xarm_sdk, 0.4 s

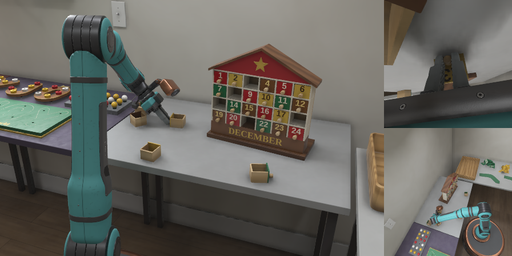R 675 163 18, 21 -62 -75, 95 32 0, 13. Base. Camera -515 -685 671, 77 47 -43, 52 -85 1
arm.set_servo_cartesian([675.3, 163.0, 18.2, -179.8, 41.1, 108.8])
arm.set_gripper_position(100)
base.move(0.0, 0.0, 0.0)

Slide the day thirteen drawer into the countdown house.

arm.set_servo_cartesian([672.8, 163.6, 33.9, -179.9, 41.0, 109.5])
arm.set_gripper_position(68)
base.move(-0.1, -0.2, 0.0)
